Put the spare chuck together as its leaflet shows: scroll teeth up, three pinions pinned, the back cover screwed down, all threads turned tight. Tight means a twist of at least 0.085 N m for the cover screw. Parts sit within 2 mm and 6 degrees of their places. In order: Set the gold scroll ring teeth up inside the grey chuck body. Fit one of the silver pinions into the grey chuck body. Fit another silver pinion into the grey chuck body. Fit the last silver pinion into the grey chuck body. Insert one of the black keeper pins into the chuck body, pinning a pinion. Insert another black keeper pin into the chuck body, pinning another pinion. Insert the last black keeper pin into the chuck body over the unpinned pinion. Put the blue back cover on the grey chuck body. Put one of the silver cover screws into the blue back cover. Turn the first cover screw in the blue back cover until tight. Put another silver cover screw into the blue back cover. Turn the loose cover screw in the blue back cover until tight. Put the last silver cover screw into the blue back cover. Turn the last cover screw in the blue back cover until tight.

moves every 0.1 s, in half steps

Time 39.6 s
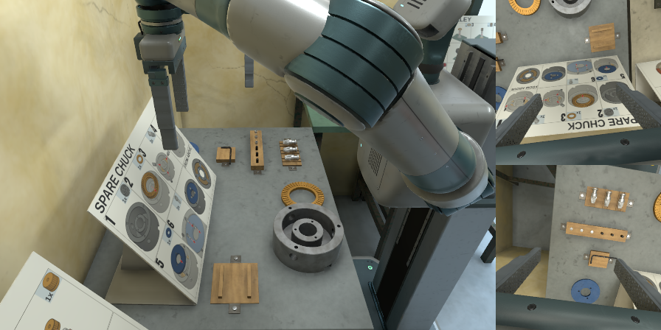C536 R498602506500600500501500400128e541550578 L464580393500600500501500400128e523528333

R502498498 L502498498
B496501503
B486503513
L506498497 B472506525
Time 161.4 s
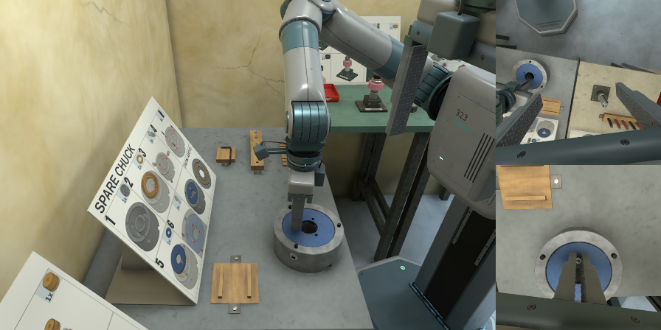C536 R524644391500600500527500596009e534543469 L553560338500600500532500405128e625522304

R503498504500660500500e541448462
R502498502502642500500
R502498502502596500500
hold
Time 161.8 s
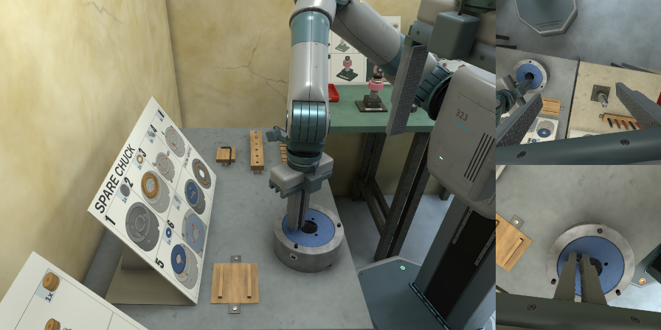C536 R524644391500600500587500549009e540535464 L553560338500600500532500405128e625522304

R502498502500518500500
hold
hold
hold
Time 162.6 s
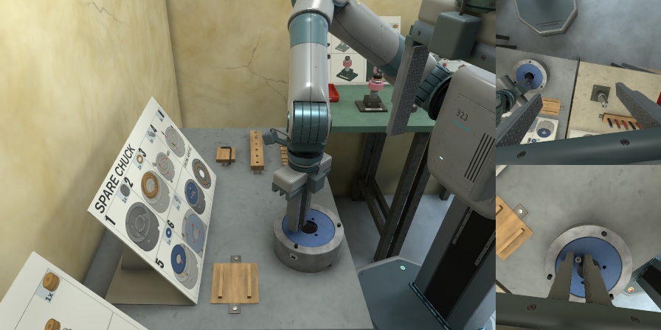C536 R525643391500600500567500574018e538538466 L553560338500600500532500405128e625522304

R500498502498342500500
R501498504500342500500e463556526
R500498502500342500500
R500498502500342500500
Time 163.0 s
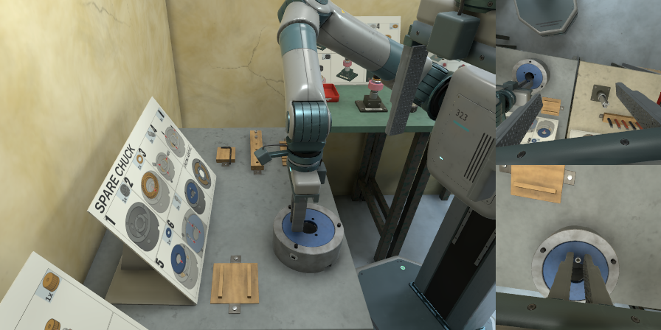C536 R525643391500600500486500599018e531547471 L553560338500600500532500405128e625522304

R500498502500340500500
R500498502500340500500e474552514
R502500502500340500500
R502498502500342500500e481542509
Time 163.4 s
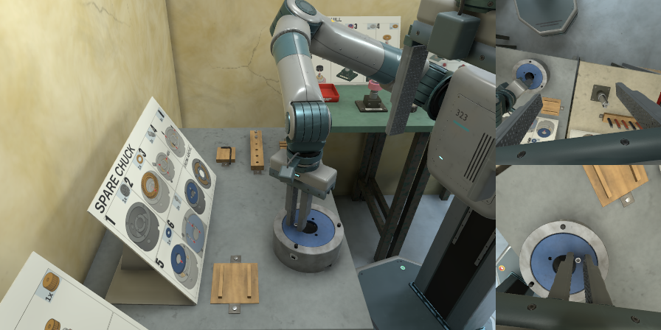C536 R524643391500600500415500552018e527555473 L553560338500600500532500405128e625522304

R502498502500342500500
R502498502500342500500
R502500502500340500500e483544507
R502500502500340500500
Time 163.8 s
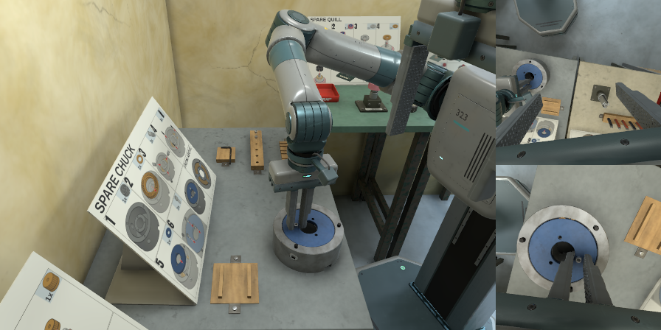C536 R525643391500600500405500468018e524561475 L553560338500600500532500405128e625522304

R500498502500340500500
R500498502500342500500e488536502
R500498502500344500500
R502498502500346500500
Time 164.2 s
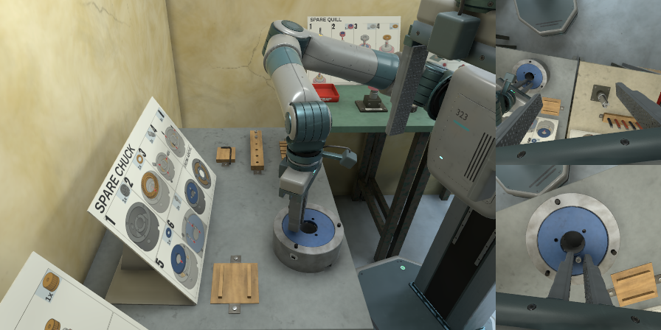C536 R524643391500600500464500407018e522567476 L553560338500600500532500405128e625522304

R502498502500348500500
R502498502500348500500e493528495
R502500502500348500500
R502498502500348500500
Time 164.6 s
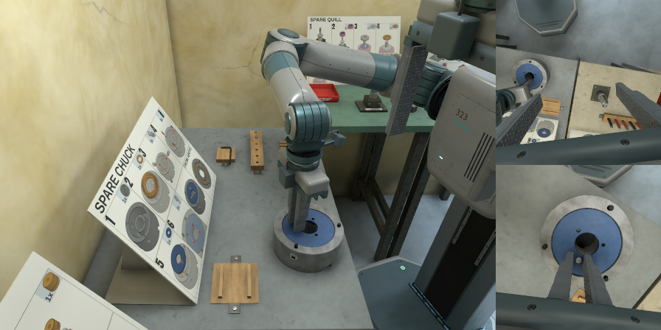C536 R525643391500600500546500411018e521572476 L553560338500600500532500405128e625522304

R502500502500348502500
R500498502500350502483e495524495
R500498502500406502500
R500498502500496500500
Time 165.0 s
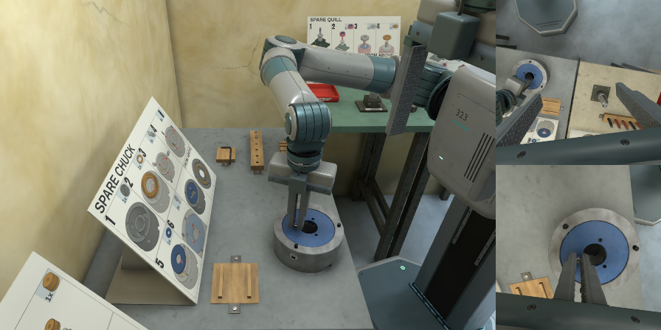C536 R525643391500600500595500470009e520576476 L553560338500600500532500405128e625522304

R502498502500580500500
R502498502500628500500
R502498502500646500500e506476497
R500498502500650500500
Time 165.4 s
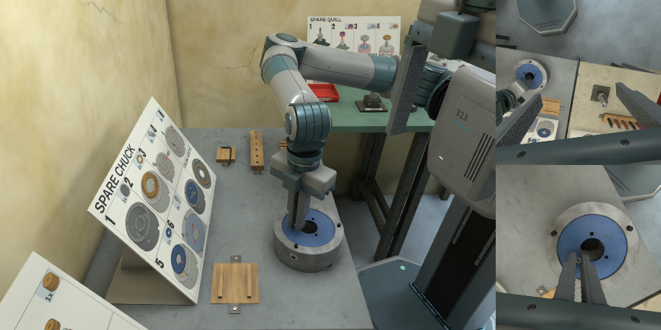C536 R525643391500600500567500426009e521574476 L553560338500600500532500405128e625522304

R500498502500652500500
R500498502500652500500e508472497
R500498502500652500500
R500498502500654500500
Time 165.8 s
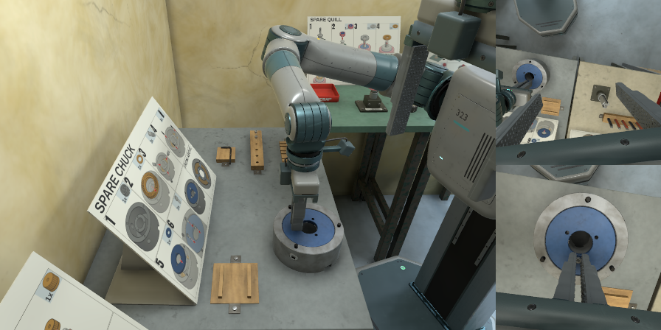C536 R525643391500600500490500401009e522569475 L553560338500600500532500405128e625522304

R500498502500656500500e509468495
R500498502500658500500
R501498504500658502500
R501498504500660502500e513464492
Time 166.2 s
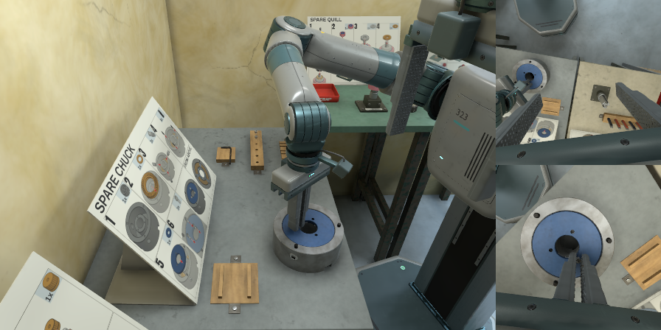C536 R525644391500600500418500443009e523564475 L553560338500600500532500405128e625522304

R501498504500660500500
R503498504500660500500
R503498504500658500500e518460487
R503498504500658500500
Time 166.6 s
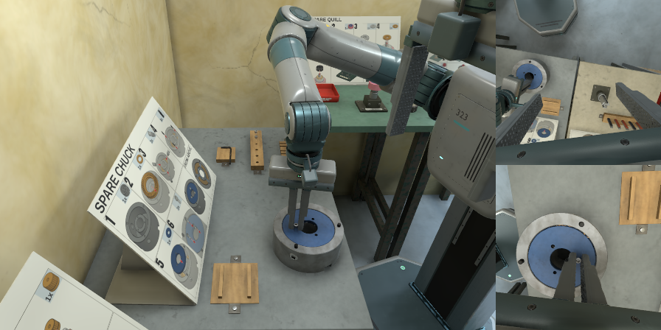C536 R524644391500600499404500528009e526558474 L553560338500600500532500405128e625522304

R503498504502658500500
R503498504502660500500e523454480
R503498504502660500500
R503496504500660500500
